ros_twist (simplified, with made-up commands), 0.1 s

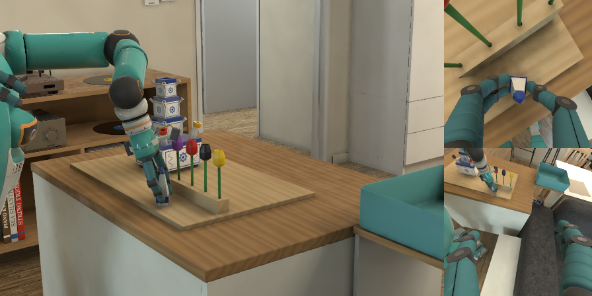R 155 -406 334, 69 31 -66, 56 -79 22, 126, tips 0 -75 146, 12 74 147, -12 74 147. L 450 -54 41, 28 -8 -96, -24 -97 1, 25, tips 0 22 146, 12 -20 147, -12 -21 146. Base. Camera 292 -1537 537, 19 95 -26, 98 -20 -2

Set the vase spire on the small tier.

right_twist: {linear: {x: 0.000, y: 0.000, z: 0.000}, angular: {x: 0.00, y: 0.00, z: 0.00}}
right_gripper: {position: 0.126}
right_thumb: {thumb_x: 0.000, thumb_y: 0.000, thumb_z: 0.000}
right_index: {index_x: 0.000, index_y: 0.000, index_z: 0.000}
right_middle: {middle_x: 0.000, middle_y: 0.000, middle_z: 0.000}
left_twist: {linear: {x: 0.000, y: 0.000, z: 0.000}, angular: {x: 0.00, y: 0.00, z: 0.00}}
left_gripper: {position: 0.009}
left_thumb: {thumb_x: 0.000, thumb_y: -0.030, thumb_z: -0.013}
left_index: {index_x: 0.000, index_y: 0.021, index_z: -0.003}
left_middle: {middle_x: 0.000, middle_y: 0.028, middle_z: -0.012}
cmd_vel: {linear: {x: 0.000, y: 0.000}, angular: {z: 0.00}}
